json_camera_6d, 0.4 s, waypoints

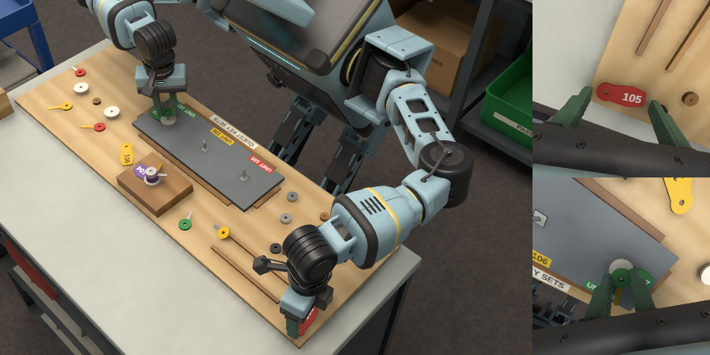R -238 -162 1496, 0 65 76, -100 5 -4, 25. L 72 256 1172, 1 64 77, 51 -66 55, 78. Base. Camera 1097, 0 -65 -76
{"right": {"position": [-0.238, -0.162, 1.496], "rotation": [0.061, 0.762, -0.645, -0.998, 0.047, -0.039], "gripper": 0.025}, "left": {"position": [0.072, 0.256, 1.172], "rotation": [-0.860, -0.389, 0.331, 0.511, -0.663, 0.548], "gripper": 0.078}, "base": [0.000, 0.000, 0.000]}

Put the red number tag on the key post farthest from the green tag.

{"right": {"position": [-0.238, -0.156, 1.504], "rotation": [0.061, 0.762, -0.645, -0.998, 0.047, -0.039], "gripper": 0.015}, "left": {"position": [0.072, 0.262, 1.179], "rotation": [-0.860, -0.389, 0.331, 0.511, -0.663, 0.548], "gripper": 0.078}, "base": [0.000, 0.000, 0.000]}
